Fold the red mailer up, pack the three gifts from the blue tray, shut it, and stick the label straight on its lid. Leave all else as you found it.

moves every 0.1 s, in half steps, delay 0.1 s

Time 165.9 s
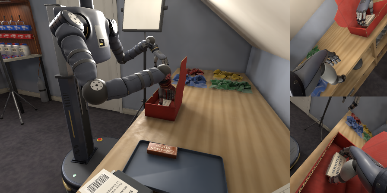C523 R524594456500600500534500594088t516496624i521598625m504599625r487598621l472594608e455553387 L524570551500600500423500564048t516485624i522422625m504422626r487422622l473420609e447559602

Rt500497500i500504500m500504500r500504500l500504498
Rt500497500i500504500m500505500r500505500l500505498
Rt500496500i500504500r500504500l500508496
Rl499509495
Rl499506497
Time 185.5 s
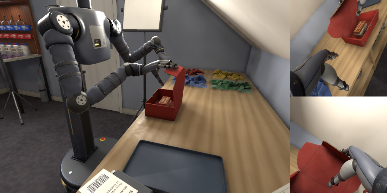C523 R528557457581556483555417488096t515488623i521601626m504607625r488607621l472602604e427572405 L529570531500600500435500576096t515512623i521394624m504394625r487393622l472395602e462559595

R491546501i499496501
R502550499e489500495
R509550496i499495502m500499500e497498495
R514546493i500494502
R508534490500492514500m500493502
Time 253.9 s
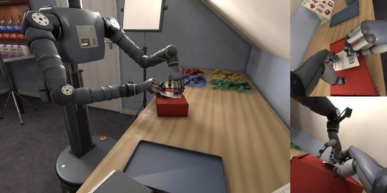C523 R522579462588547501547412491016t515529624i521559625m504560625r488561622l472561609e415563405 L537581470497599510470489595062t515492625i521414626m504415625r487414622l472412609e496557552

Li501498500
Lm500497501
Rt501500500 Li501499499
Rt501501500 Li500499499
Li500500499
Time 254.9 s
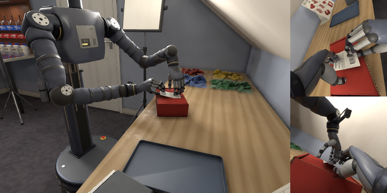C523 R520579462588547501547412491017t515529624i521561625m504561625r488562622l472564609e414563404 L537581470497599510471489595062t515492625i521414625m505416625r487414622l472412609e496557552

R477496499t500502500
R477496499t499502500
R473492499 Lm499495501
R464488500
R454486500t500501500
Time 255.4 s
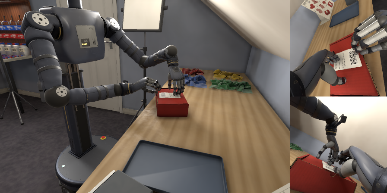C523 R513577462588547501547412491014t515532624i521561625m504561625r488562622l472564609e408564401 L537581470497599510471489595062t515492625i521414625m504415625r487414622l472412609e496557552

R445482501e468500481
R442482501e466498479 Lm499494501
R464488500
R488496501
hold
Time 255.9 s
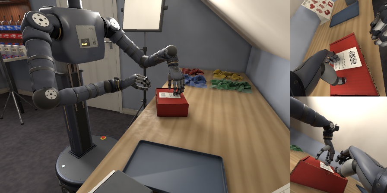C523 R500573462588547501547412491013t515533624i521561625m504561625r488562622l472564609e402564397 L537581470497599511471489595062t515492625i521414625m504415625r487414622l472412609e496557552

hold
hold
hold
R504502499
hold
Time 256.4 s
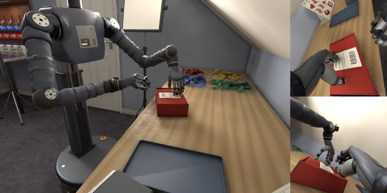C523 R501573462588547501547412491013t515533624i521561625m504561625r488562622l472564609e402564397 L537581470497599511471489595062t515492625i521414625m504415625r487414622l472412609e496557552

Lm499494502
hold
hold
R510544486
R519584475e498506508 Lm499493501
R522592475e506506513
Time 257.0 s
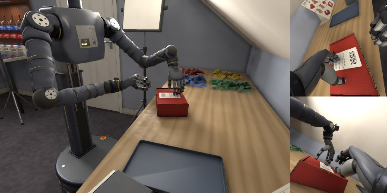C523 R502579461588547501547412491013t515533624i521561625m504561625r488562622l472564609e401565398 L537581470497599510471489595062t515492625i521415625m504415625r487414622l472412609e496557552

R522572483
R524554489
R527538496
R523524499
R517516500
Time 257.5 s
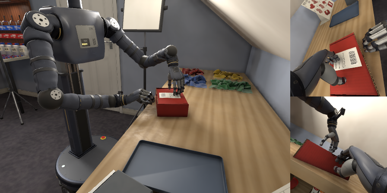C523 R508594457588547501547412491013t515533624i521561625m504561625r488562622l472564609e405566402 L537581470497599511471489595062t515492625i521415625m504415625r487414622l472412609e496557552

R509510499 L496510501
R504504499 L486510500
L471512500
L458512499
Ri499501501 L450514501
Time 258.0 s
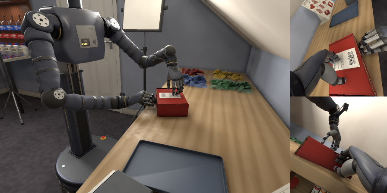C523 R510596457588547501547412491013t515533624i521560625m504561625r488562622l472564609e406566403 L532582470498599510470490595065t515492625i521415625m502410625r487414622l472412609e494558554

Ri499502501 L447514500m502499502
L448516502m502501502
L451516502m503502502
L458516502m503503501
Ri500503501 L465516502m503504501
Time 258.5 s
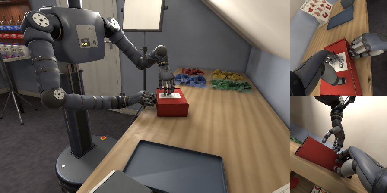C523 R510596458588547501547412491013t515533624i520560625m504561625r488562622l472564609e406566403 L522582469498600509470490595065t515492625i521415625m503410626r487414622l472412609e490561556

Ri501504501 L478516503m503504501
Lm502504501
hold
Lm502503501
Ri500504501 L498510504m502503501
R496498498i500505501 L500490507
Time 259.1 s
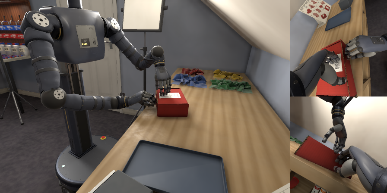C523 R509596457588547501547412491013t515533624i521560625m504561625r488562622l472564609e406566403 L518582469498600510470490595063t515492625i521415625m505413626r487414622l472412609e489562557

R491498497 L505466514m501503500
R486496497 L510450529m499501499
R483496497i500499500 L509452545m498499499e511484524
R483496497i500497499 L510462554
R485496496 L509472552
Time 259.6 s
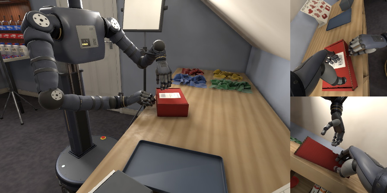C523 R506595456588547501547412491014t515533624i521563626m504561625r488562622l472564609e403566401 L520572478497599511471488595062t515492625i521415625m504415625r487414622l472412609e492558561

R491498497 L508482536
Ri500499500 L504492519
R500500500502500499500
hold
L500500500
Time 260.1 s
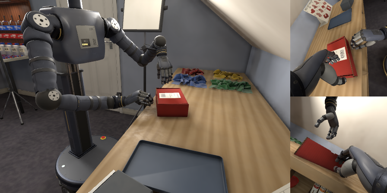C523 R505595456588547501547412490013t515533624i521561625m504561625r488562622l472564609e402566400 L521570483496599512471488595062t515492625i521415625m504415625r487414622l472412609e492556566

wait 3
R498500501
hold
R497500499
hold
hold
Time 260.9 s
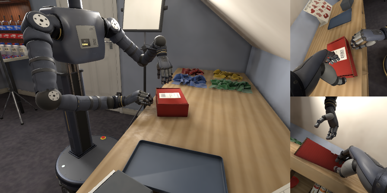C523 R505595456588547501547412490013t515533624i521561625m504561625r488562622l472564609e401566400 L521570483496599512471488595062t515492625i521415625m504415625r487414622l472412609e492556566

hold
R492454481t500491500i500509500m500509500r500509500l500509500e491480470 L533492555
R484414462t500483500i500517500m500516500r500517500l499516500e479464444 L562486605
R484412462m500515500r500515500l500515500e477464445 L561484606
R489440476 L540488572
R495468486 L521490534
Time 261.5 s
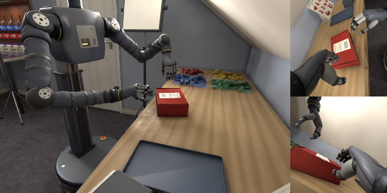C523 R502579450588547501547412490045t515517624i521577625m504577625r487578622l472580610e397560390 L532567503496599511471488595062t515492625i521415625m504415625r487414622l472412609e490550580

R500486493 L508492509
hold
L500498500500498500500
hold
L500500500
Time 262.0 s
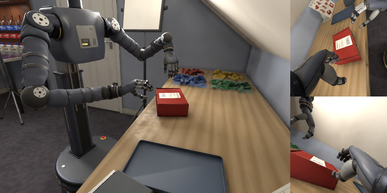C523 R502577449588547501547412490047t515516624i521578625m504577625r487578622l472580609e397559390 L533566504496599511470488595062t515492625i521415625m504415625r487414622l472412609e490549580

R497498495t500496500i500504500m500504500r500504500l500504500 L497500502t500505500i500495500m500495500r500495500l500496499
R480484470t500488500i500512500m500513500r500512500l500512499 L482488512496500498500t500513500i500487500m500487500r500487500l500489496
R462470444t500485500i500515500m500515500r500515500l500514498 L465474524493498497500
R451460432e444452444 L454468529491498497500e463498542
R450460430m500505500e443446445 L453468530489498498500e458502538
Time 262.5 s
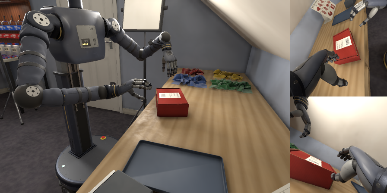C523 R496573441588547501547412490072t515503624i521591625m504591625r487591622l472593608e389553382 L529562507498600508469492595086t515504625i521402625m504403625r487402622l472402605e485548587

R453460431e440444451 L455470531489498498500
R459464436e440446459 L462474529491498497500
R473476460 L475484517
L489494505
hold
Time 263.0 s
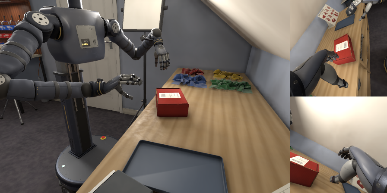C523 R486564426588547501547412490079t515500624i521593625m504593625r487594622l472595607e377543373 L519556513500600500468500595088t515505625i521402625m504402625r487401622l473401605e477549593

L503502501
R500500500
hold
hold
R499500498
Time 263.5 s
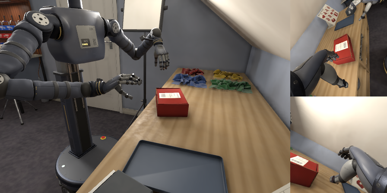C523 R486564426588547501547412490079t515500624i521593625m504593625r487594622l472595607e377543373 L519556513500600500468500595088t515505625i521402625m504402625r487401622l473401605e477549593

hold
hold
hold
hold
hold
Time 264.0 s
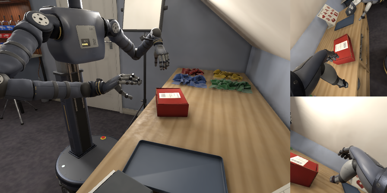C523 R486564426588547501547412490079t515500624i521593625m504593625r487594622l472595607e377542373 L519556513500600500468500595088t515505625i521402625m504402625r487401622l473401605e477549593

hold
hold
hold
hold
hold
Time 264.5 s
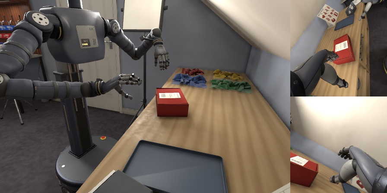C523 R486564426588547501547412490079t515500624i521593625m504593625r487594622l472595607e377542373 L519556513500600500468500595088t515505625i521402625m504402625r487401622l473401605e477549593

done
